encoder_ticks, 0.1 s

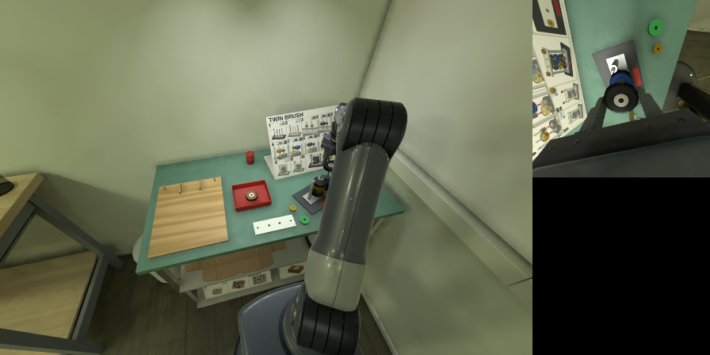R joints 32 45 63 0 72 39, 523 -288 992, -1 0 -100, -95 -33 1, 57. Torso joints 516. Base. Head -16 46. Camera 19 130 1543, 67 -19 -72, -28 -96 0
2411,2561,2767,2048,2868,2492,57,516,0,0,2048,1866,2571

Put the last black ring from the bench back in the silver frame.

2411,2565,2773,2047,2857,2493,49,516,0,0,2048,1864,2570
